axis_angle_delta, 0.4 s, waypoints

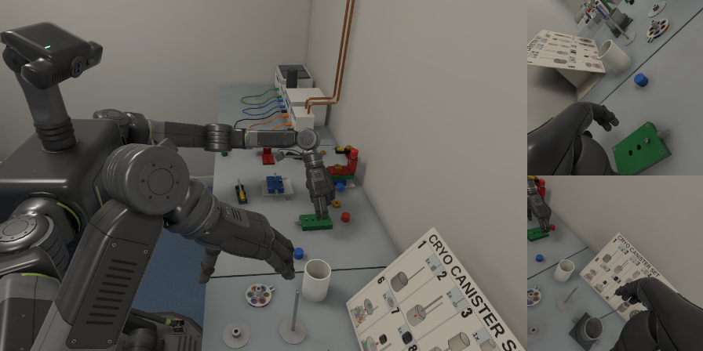R 383 -308 357, 0 0 -100, 98 20 0, 96, tips 15 -12 123, 21 106 124, 4 106 125, -13 107 122, -28 104 102. L 626 152 70, 17 1 -99, -9 100 0, 73, tips 15 -3 125, 24 -91 125, 7 -91 125, -10 -40 66, -21 -39 60. Base. Camera 382 -626 746, 7 82 -57, 100 -8 2

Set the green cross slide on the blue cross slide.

right position: -0.1 0.1 0.0; rotation: -0.62 -0.78 0.09 0.1
left position: 0.2 -0.2 -1.0; rotation: 0.03 -0.21 -0.98 2.9; gripper: 7.3; thumb: 0.0 0.0 0.0; index: 0.0 0.0 0.0; middle: -0.1 0.0 0.0; ring: 0.0 0.0 0.0; little: 0.0 0.0 0.0
base: 0.0 0.0 0.0
